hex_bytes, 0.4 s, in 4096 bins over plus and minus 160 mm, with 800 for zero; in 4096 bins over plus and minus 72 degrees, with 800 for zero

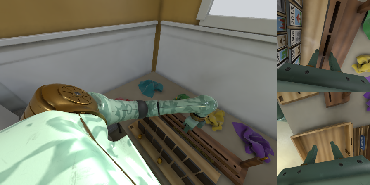R 521 443 -110, 0 100 0, 78 0 62, 44. L 281 525 265, -1 100 -1, 80 1 61, 32. Base. Camera 1406, 0 68 73, 100 0 0

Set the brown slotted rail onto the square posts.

8077FF80680080080098B69FAA14867FF7FC7F9C8B800800800
